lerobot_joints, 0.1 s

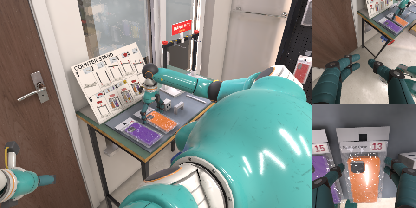R joints 56 37 -25 81 -130 107 -58, 537 -249 33, 0 0 -100, -1 -100 0, 91, tips 0 -54 146, 12 54 147, -12 53 147. L joints 61 127 -61 131 -40 31 -134, 383 334 245, 48 -47 -74, -70 -71 0, 18, tips 0 18 145, 12 -17 147, -12 -16 147. Torso joints 467. Base. Camera -94 421 713, 56 -62 -55, -76 -65 -3
{"right_j1.pos": 55.7, "right_j2.pos": 37.3, "right_j3.pos": -24.8, "right_j4.pos": 81.4, "right_j5.pos": -129.6, "right_j6.pos": 106.7, "right_j7.pos": -58.2, "right_grip.pos": 72, "right_thumb_x.pos": 0.0, "right_thumb_y.pos": -54.2, "right_thumb_z.pos": 146.0, "right_index_x.pos": 11.5, "right_index_y.pos": 53.9, "right_index_z.pos": 146.6, "right_middle_x.pos": -11.5, "right_middle_y.pos": 53.5, "right_middle_z.pos": 147.0, "left_j1.pos": 61.1, "left_j2.pos": 127.0, "left_j3.pos": -60.9, "left_j4.pos": 130.6, "left_j5.pos": -40.1, "left_j6.pos": 31.0, "left_j7.pos": -133.9, "left_grip.pos": 14, "left_thumb_x.pos": 0.0, "left_thumb_y.pos": 18.1, "left_thumb_z.pos": 145.0, "left_index_x.pos": 11.5, "left_index_y.pos": -16.8, "left_index_z.pos": 146.6, "left_middle_x.pos": -11.5, "left_middle_y.pos": -16.4, "left_middle_z.pos": 146.9, "t1.pos": 467.4, "forward.pos": 0.0, "left.pos": 0.0, "turn_left.pos": 0.0}

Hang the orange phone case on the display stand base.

{"right_j1.pos": 57.3, "right_j2.pos": 40.8, "right_j3.pos": -26.0, "right_j4.pos": 84.8, "right_j5.pos": -126.3, "right_j6.pos": 107.7, "right_j7.pos": -55.8, "right_grip.pos": 60, "right_thumb_x.pos": 0.0, "right_thumb_y.pos": -39.5, "right_thumb_z.pos": 146.0, "right_index_x.pos": 11.5, "right_index_y.pos": 42.0, "right_index_z.pos": 146.9, "right_middle_x.pos": -11.5, "right_middle_y.pos": 42.7, "right_middle_z.pos": 147.3, "left_j1.pos": 61.0, "left_j2.pos": 127.0, "left_j3.pos": -60.9, "left_j4.pos": 130.6, "left_j5.pos": -40.1, "left_j6.pos": 30.9, "left_j7.pos": -133.9, "left_grip.pos": 14, "left_thumb_x.pos": 0.0, "left_thumb_y.pos": 17.9, "left_thumb_z.pos": 145.1, "left_index_x.pos": 11.5, "left_index_y.pos": -16.2, "left_index_z.pos": 146.5, "left_middle_x.pos": -11.5, "left_middle_y.pos": -16.6, "left_middle_z.pos": 146.9, "t1.pos": 467.7, "forward.pos": 0.0, "left.pos": -0.2, "turn_left.pos": 0.0}
